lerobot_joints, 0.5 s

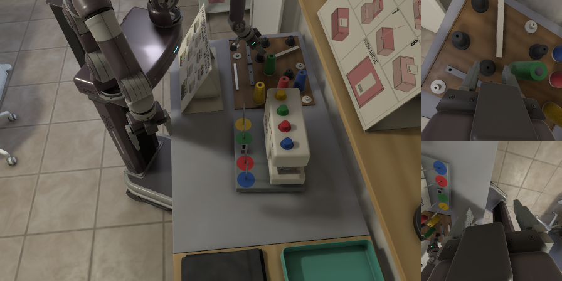R joints 33 -13 33 119 0 41 6, 274 -327 378, 0 0 -100, -64 -76 -1, 94. L joints 43 48 49 86 -1 -37 0, 369 470 84, 41 37 -83, 67 -74 0, 52. Torso joints 827. Base. Camera 696 -778 1226, -25 49 -83, 92 39 -5
{"right_j1.pos": 33.3, "right_j2.pos": -13.2, "right_j3.pos": 33.0, "right_j4.pos": 118.9, "right_j5.pos": 0.5, "right_j6.pos": 41.2, "right_j7.pos": 6.5, "right_grip.pos": 100, "left_j1.pos": 42.6, "left_j2.pos": 47.9, "left_j3.pos": 49.1, "left_j4.pos": 85.6, "left_j5.pos": -0.7, "left_j6.pos": -36.6, "left_j7.pos": 0.3, "left_grip.pos": 55, "t1.pos": 826.5, "forward.pos": 0.0, "left.pos": 0.0, "turn_left.pos": 0.0}

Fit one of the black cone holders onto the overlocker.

{"right_j1.pos": 33.2, "right_j2.pos": -13.2, "right_j3.pos": 33.0, "right_j4.pos": 119.0, "right_j5.pos": 0.4, "right_j6.pos": 41.1, "right_j7.pos": 6.7, "right_grip.pos": 100, "left_j1.pos": 43.4, "left_j2.pos": 52.0, "left_j3.pos": 48.8, "left_j4.pos": 82.2, "left_j5.pos": -0.6, "left_j6.pos": -36.8, "left_j7.pos": 0.3, "left_grip.pos": 55, "t1.pos": 826.5, "forward.pos": 0.0, "left.pos": 0.0, "turn_left.pos": 0.0}
